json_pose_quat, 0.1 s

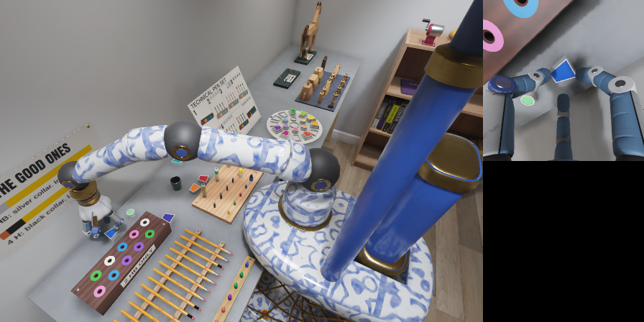R 611 307 60, 0 1 -100, 92 39 0, 36, tips 0 -26 147, 23 13 147, -23 13 146. Base. Camera 16 497 822, 33 -63 -70, -88 -48 2
{"arm": {"position": [0.611, 0.307, 0.060], "rotation": [0.004, -0.554, -0.833, -0.004], "gripper": 0.036, "thumb": [0.000, -0.026, 0.147], "index": [0.023, 0.013, 0.147], "middle": [-0.023, 0.013, 0.146]}, "base": [0.000, 0.000, 0.000]}

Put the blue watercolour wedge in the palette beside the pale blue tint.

{"arm": {"position": [0.611, 0.307, 0.055], "rotation": [0.004, -0.552, -0.834, -0.004], "gripper": 0.040, "thumb": [0.000, -0.028, 0.147], "index": [0.025, 0.014, 0.147], "middle": [-0.025, 0.014, 0.146]}, "base": [0.000, 0.000, -0.001]}
